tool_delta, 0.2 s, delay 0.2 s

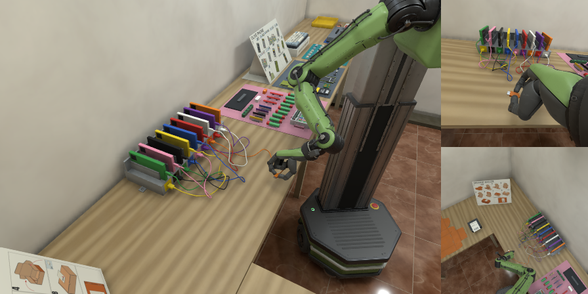R 181 715 709, -35 89 -29, -69 -3 73, 1, tips 18 36 106, 19 59 107, 6 45 62, -11 44 55. Base. Camera 789, -2 63 78, 100 2 0

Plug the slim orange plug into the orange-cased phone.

R499500500500500500499t500507497i502493496m500500500r500500501 B500500491
